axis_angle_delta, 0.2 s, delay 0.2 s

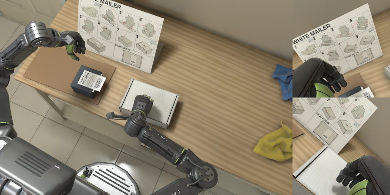R 468 -41 917, 13 7 -99, 96 24 15, 32, tips 15 24 125, 21 70 126, 4 71 125, -13 72 121, -28 74 109. L 493 239 1109, -13 -27 -95, -98 -13 17, 23, tips 15 -27 124, 21 -64 125, 4 -64 125, -12 -62 122, -27 -64 109. Base. Camera 126 -263 2058, 32 18 -93, 48 -88 0

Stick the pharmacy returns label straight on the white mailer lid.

right position: 0.5 3.3 0.3; rotation: 0.42 -0.30 0.86 15.9; gripper: 3.4; thumb: 0.0 -0.2 0.0; index: 0.0 0.1 0.0; middle: 0.0 0.0 0.1; ring: 0.0 0.0 0.0; little: 0.0 0.0 0.0
left position: 0.0 0.0 0.0; gripper: 1.1; thumb: 0.0 -0.5 0.0; index: 0.0 0.7 0.0; middle: 0.0 0.7 0.0; ring: 0.0 0.8 0.0; little: 0.0 0.6 0.0
base: 0.0 0.0 0.0
